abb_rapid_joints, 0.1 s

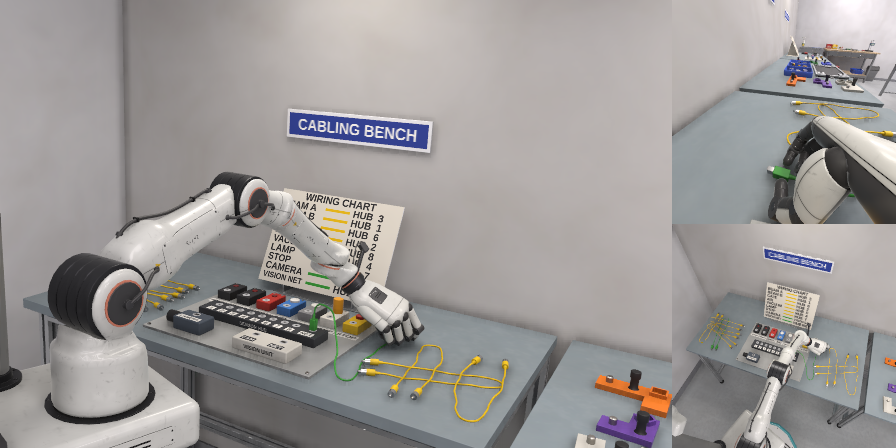R joints -16 66 58 -74 56 131, 904 87 6, 50 9 -86, 17 -99 -1, 12, tips 24 43 155, 25 91 157, 9 62 106, -14 57 94, -30 55 85. Torso joints 573. Base. Camera -343 -965 671, 67 71 -22, 73 -68 6
MoveAbsJ [-15.9,65.8,58.4,-74.1,56.0,130.5], vmax, fine, tool0;
g_MoveTo 11.9;
Set_thumb [24.2,42.9,154.7];
Set_index [24.8,90.6,156.6];
Set_middle [8.8,61.7,105.6];
Set_ring [-13.8,56.9,94.1];
Set_little [-30.4,55.3,85.2];
Set_torso [572.6];
Set_base [0.0,0.0,0.0];

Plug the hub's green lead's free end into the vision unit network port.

MoveAbsJ [-15.9,66.6,58.2,-74.6,55.5,131.6], vmax, fine, tool0;
g_MoveTo 12.3;
Set_thumb [24.1,42.8,154.7];
Set_index [24.8,90.1,156.5];
Set_middle [8.7,61.8,106.0];
Set_ring [-13.8,56.9,94.2];
Set_little [-30.0,55.4,85.3];
